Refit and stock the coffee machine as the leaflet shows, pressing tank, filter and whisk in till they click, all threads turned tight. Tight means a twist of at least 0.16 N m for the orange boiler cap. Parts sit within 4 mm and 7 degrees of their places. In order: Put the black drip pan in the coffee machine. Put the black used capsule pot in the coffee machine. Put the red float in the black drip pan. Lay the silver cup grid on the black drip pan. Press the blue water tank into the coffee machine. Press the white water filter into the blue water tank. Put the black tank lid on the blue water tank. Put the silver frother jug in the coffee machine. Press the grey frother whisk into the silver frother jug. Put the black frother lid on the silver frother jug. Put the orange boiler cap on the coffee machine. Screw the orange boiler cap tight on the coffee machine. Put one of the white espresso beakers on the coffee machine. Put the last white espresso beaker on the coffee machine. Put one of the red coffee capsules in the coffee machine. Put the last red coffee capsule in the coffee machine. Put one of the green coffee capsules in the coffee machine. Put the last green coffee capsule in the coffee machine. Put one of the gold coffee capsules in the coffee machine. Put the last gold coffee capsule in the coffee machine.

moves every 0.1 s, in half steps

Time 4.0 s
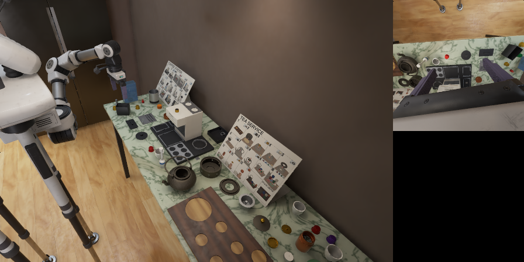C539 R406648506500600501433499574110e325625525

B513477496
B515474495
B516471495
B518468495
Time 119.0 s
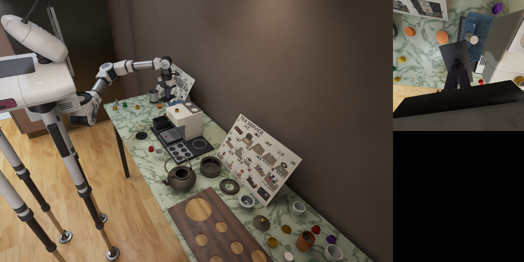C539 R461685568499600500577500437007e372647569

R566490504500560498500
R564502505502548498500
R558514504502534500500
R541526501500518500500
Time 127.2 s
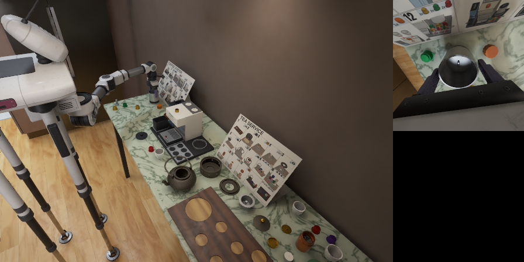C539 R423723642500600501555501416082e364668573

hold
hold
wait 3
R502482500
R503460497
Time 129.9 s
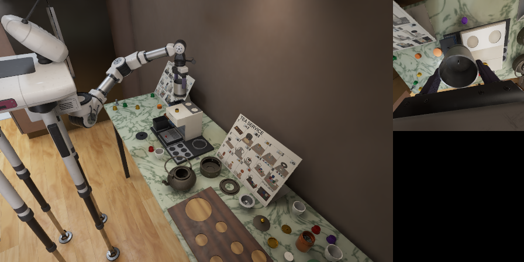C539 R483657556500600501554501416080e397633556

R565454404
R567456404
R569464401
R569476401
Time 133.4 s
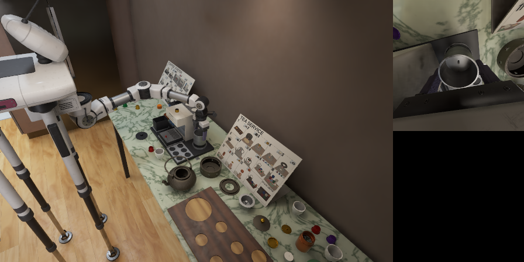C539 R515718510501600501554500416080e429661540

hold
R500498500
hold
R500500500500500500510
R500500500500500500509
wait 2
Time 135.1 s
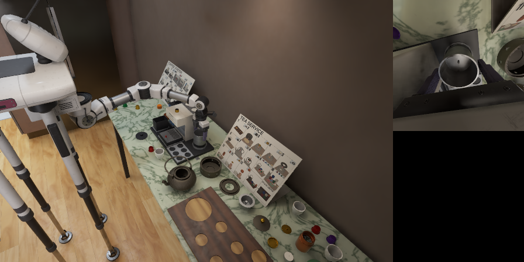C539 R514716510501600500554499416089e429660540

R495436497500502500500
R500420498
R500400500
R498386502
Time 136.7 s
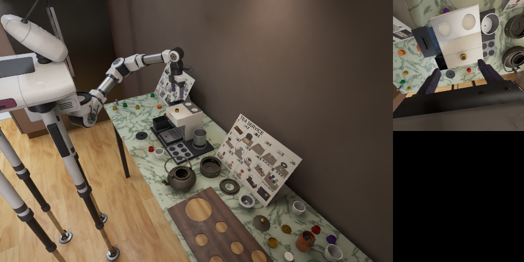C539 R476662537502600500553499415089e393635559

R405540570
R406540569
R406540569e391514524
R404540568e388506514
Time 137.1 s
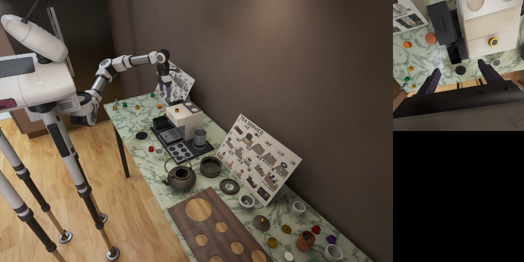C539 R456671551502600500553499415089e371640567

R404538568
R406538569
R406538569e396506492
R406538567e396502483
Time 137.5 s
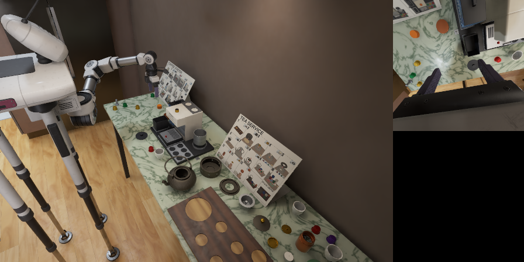C539 R436679566501600500553499415089e348643568

R406536567
R406540567
R406540569e415522477
R406538567e420502468
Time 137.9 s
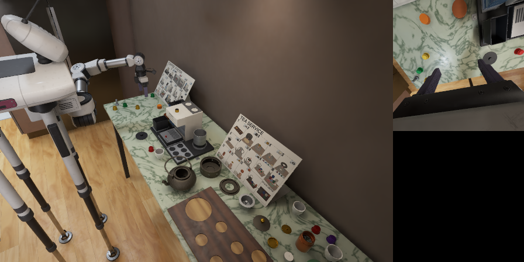C539 R416687581501600500553499415089e328648564

R406538567e428506468
R406538569500498500500e437520473
R406538569
R405538570
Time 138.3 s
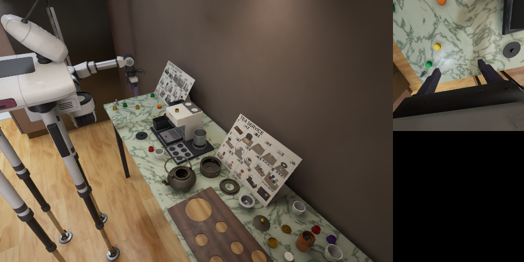C539 R396695595501600499554499416089e314651558

R406538567
R406540567
R406540569
R406540569
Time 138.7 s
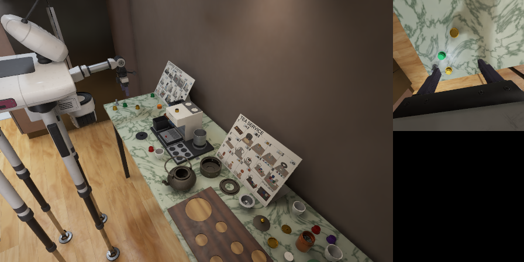C539 R375704610501600499554499416089e306657553

R408544567
R411548564
R422552558
R435554549
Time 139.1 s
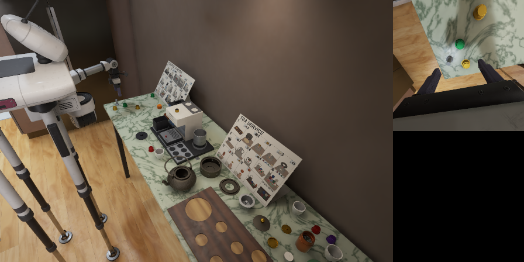C539 R359712622501600499554499416089e303663552

R456550532
R475540516
R491526508
R498516502
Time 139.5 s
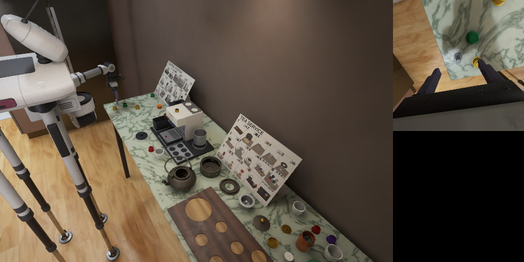C539 R350722628501600499554499416089e302667552

R502508500
hold
R500500500
hold
hold
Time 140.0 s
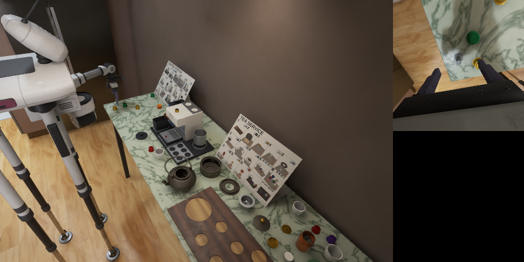C539 R350723628501600499554499416089e302667552

R502514500500500500460
R502526498502500502460
R502538498502500502460
R500542500502498502460
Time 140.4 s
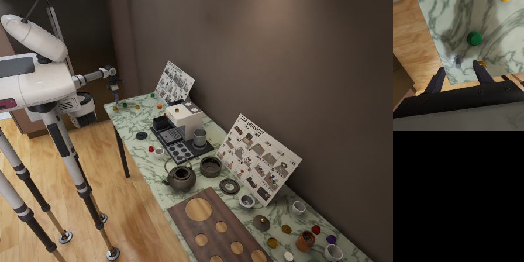C539 R350728628500600501554500416066e302669551

R500538500500498502462
R500528500500500500500
R500518500
R500510500
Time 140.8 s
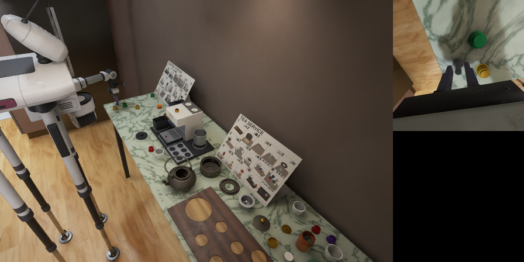C539 R350735628500600501554501416028e302673551

R500504500
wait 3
R500500500500500500472
hold
hold
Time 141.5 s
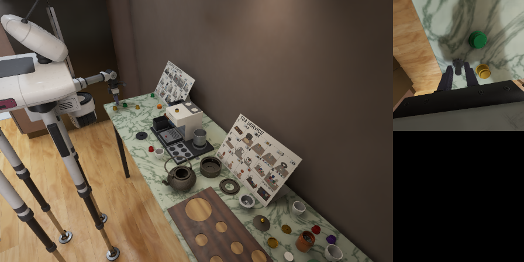C539 R350735628500600501554501416027e302673551

hold
hold
hold
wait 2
R502484500
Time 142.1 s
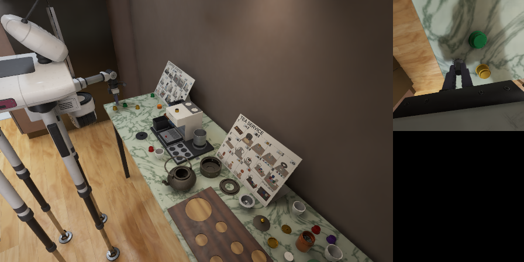C539 R350735628500600501554501416013e302673551

R507464494
R523448483
R542442468e500478500
R566440453
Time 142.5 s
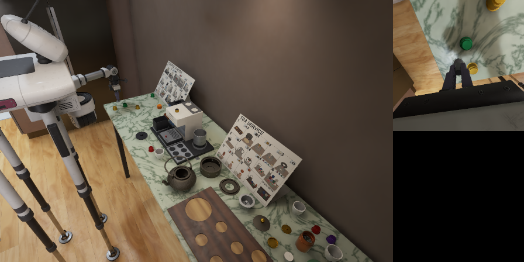C539 R357724623500600501554501416013e302668551

R582444442
R590448436
R594454433
R594458433
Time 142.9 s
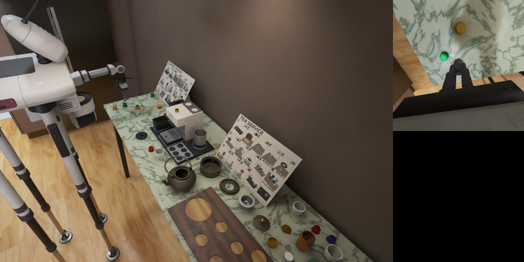C539 R376713609500600501554501416013e305662553

R594458433
R594458433
R594460433
R594460433
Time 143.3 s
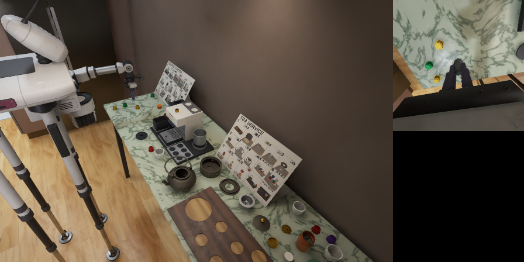C539 R396705595500600501554501416013e313656558

R594460433
R594458433e568476530
R594460433
R594460433500500500500
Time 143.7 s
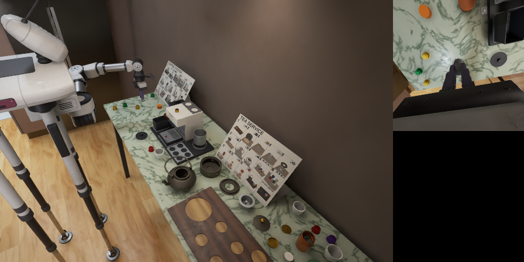C539 R416696580500600501554501416013e326651564

R594460433
R594458433
R594460435
R594460435
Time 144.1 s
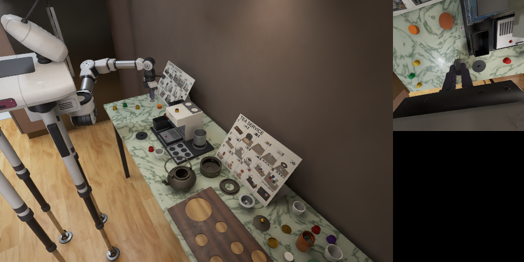C539 R436687566500600501554501416013e345643567

R594460433
R594460433500500500500
R594460433
R594460433
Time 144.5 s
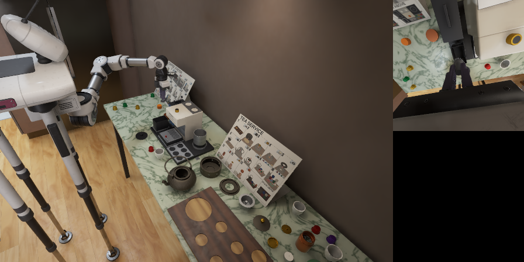C539 R457678552499600501554501416013e367636566

R594460433500500500500
R596460432
R596460432
R596464432
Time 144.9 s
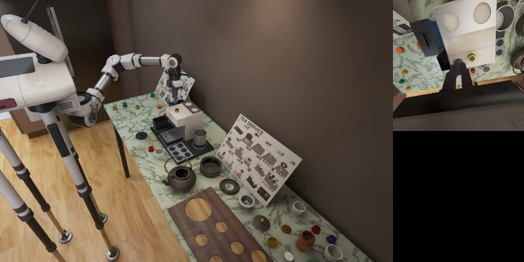C539 R477670537499600501554501416013e389631559

R596468432
R598480432
R598494432
R590514436502500500500
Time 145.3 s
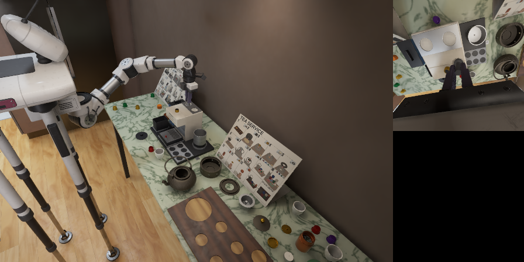C539 R497666522499600500554501416013e411629546

R582534442
R570558452
R557578461
R543600470
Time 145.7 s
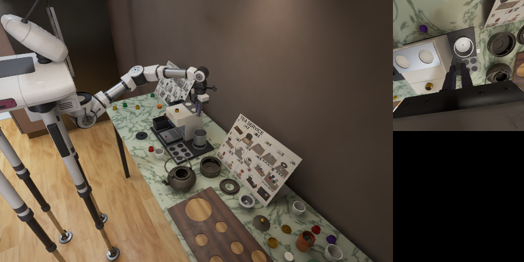C539 R511679512499600501554502416013e425636535

R530614479
R518614488
R509606494
R502592500
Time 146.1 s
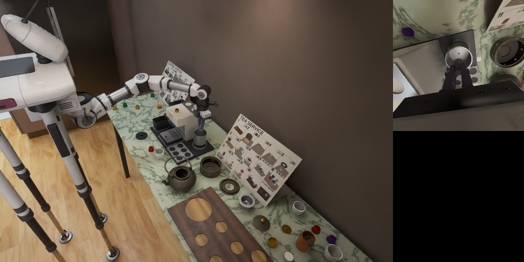C539 R515703510499600501554501416013e430647536

R500578500
R498562500
R498546498
R500530500
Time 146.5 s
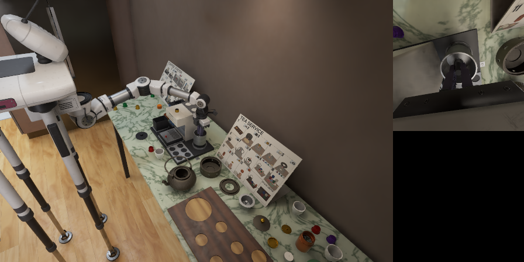C539 R515715510499600501554501416013e430653538

R500516500
R500508500
hold
hold
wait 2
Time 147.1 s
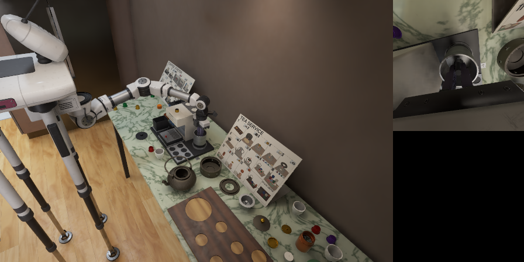C539 R515716510499600501554501416013e430654538

R500500500500500498500
R502502498
R502504498500500498500
R500508500500500498500
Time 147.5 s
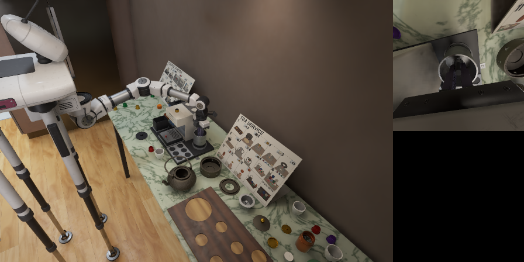C539 R515717509501600501554500416013e430654539

R500512502
R500512500
R500512500
R500514500
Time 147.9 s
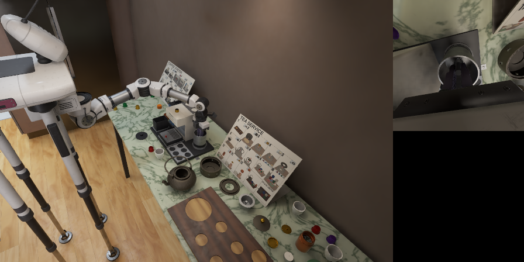C539 R515719510501600501554500416013e430655539

R500516500
R500516500
R500518500
R500522500
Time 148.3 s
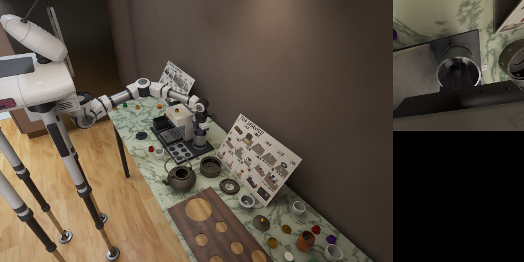C539 R515721510501600501554500416013e430656539

R500524500
R500502500
hold
hold
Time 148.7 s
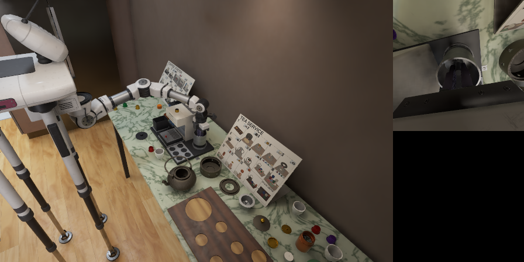C539 R515721510501600501554500416013e430656539

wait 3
R500500500
R500498500
R500496500
hold
hold
R500496500500500500510
R500496500500500500509
hold
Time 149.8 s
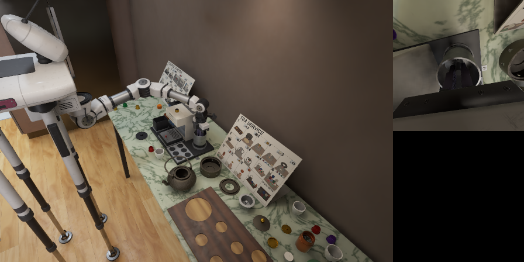C539 R515721510501600501554500416013e430656539

hold
hold
R500502500
hold
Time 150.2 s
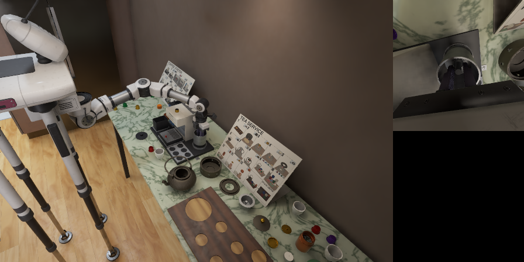C539 R515720510501600501554500416022e430656539

hold
hold
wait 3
R500482500498502500515
R500464500
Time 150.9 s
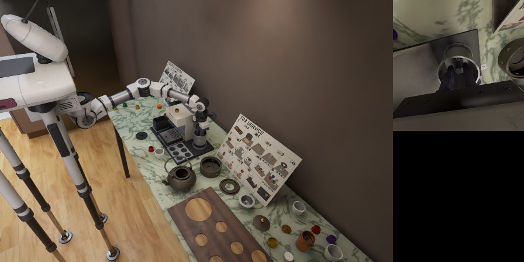C539 R515718510501600500554500416022e430656539

R502444500
R500436498
R490438494500502500500
R479448488
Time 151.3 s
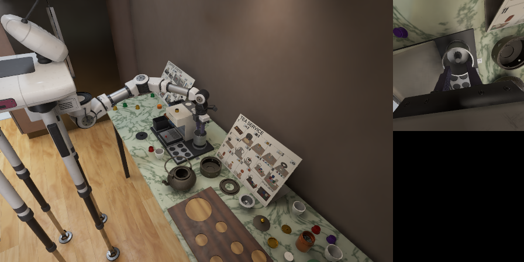C539 R514706509501600500553499415037e429650539

R456460475
R430474462
R409486450498500502500
R396498443497500505500
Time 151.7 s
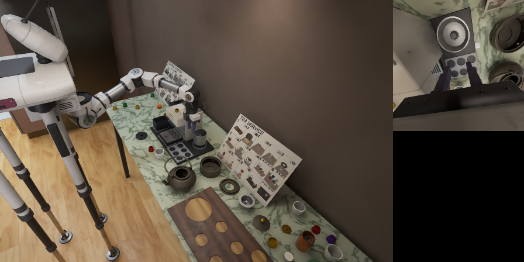C539 R498701500501600500553499415037e421643544

R391504440495500507500
R389510442495498507500
R387512451493498508500
R381514462494500510500
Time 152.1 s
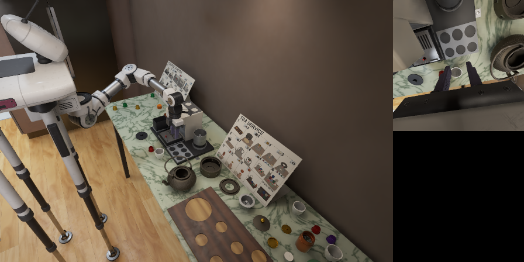C539 R474703489496600497553499415037e412640551

R386512482494500510500
R390514503495500507500e436508543
R393514527493500508500
R396514549494500510500
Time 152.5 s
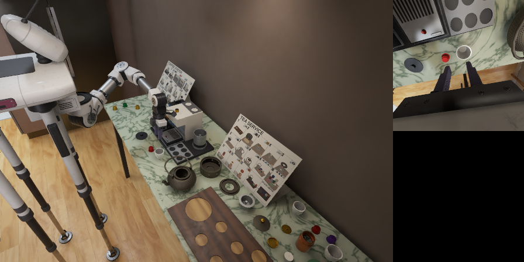C539 R451706492491599493553499415037e397640560

R406514569494500510500
R414516584493500508500
R422516595495500507500
R427520598497500507500
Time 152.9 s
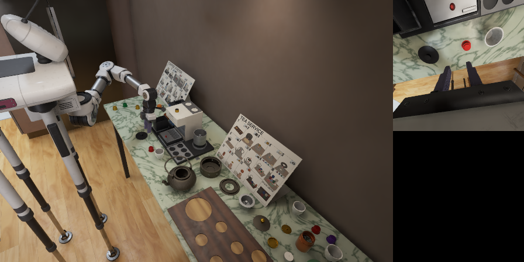C539 R434709510486599490553499416037e372644569

R433528596497500505500
R436538594497500505500e393538507
R447552577
R461560557
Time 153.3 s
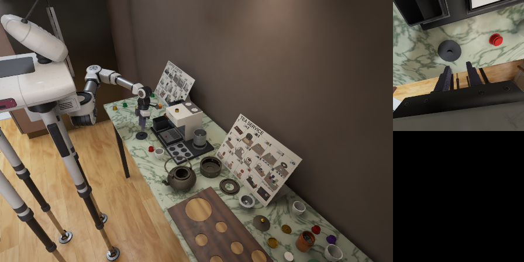C539 R421719528484598488554498416037e350652570

R477554536
R489544517
R495530505
R498518500
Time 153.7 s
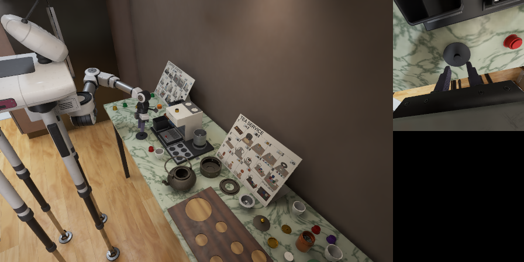C539 R419726531484598488554499416037e345656571

hold
R500502500
hold
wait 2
R502518502
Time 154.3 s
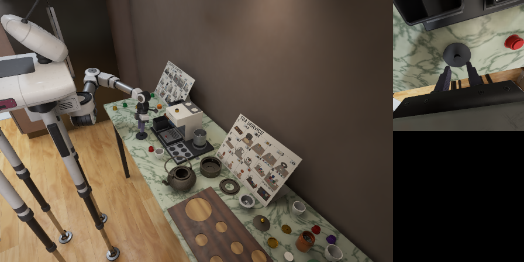C539 R419728531484598488554499416037e345657571

R502536502502500502500
R500544502
R500540502
R500530500500498500500
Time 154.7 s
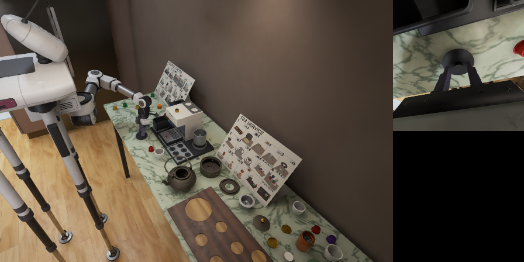C539 R419736532483598489554500416037e347660571

R500518500
hold
hold
hold
R500500500500500500477
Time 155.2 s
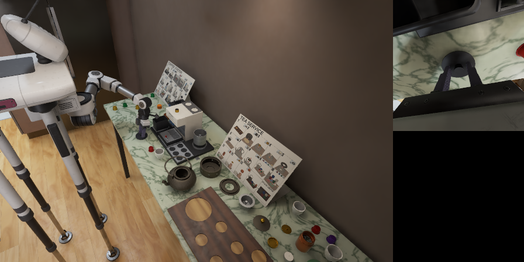C539 R419738532483598489554500416037e347661572

hold
hold
hold
hold
hold
hold
R500500500500500500492
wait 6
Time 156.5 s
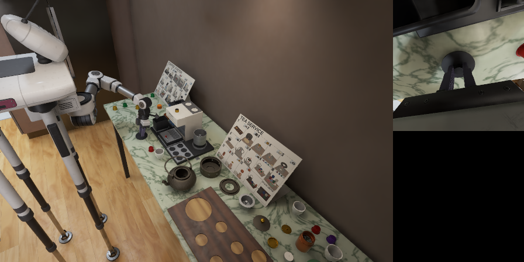C539 R419738532483598489554500416020e347661572

R500482500
R502462498
R508438490e505472497
R514424481e516466497
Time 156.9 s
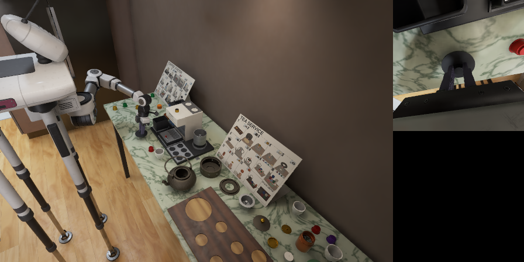C539 R419730531483598489554500416020e347658571

R525420464e535466499
R536426447
R550438428
R560450416
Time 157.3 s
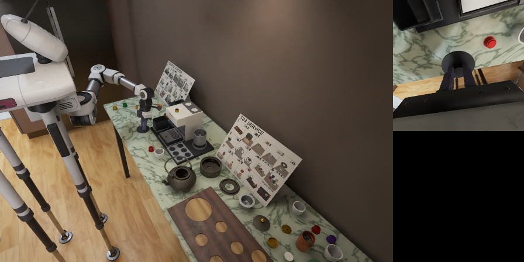C539 R427715520483598489554500416020e359650571

R566462408
R568474406500500500500
R574480406
R580482413
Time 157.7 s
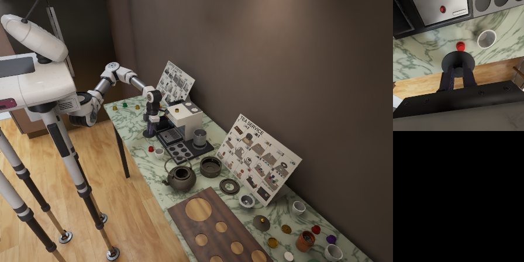C539 R442708500483598490554501416020e385644566

R587484428500500500500
R593484445
R602482468
R608482489
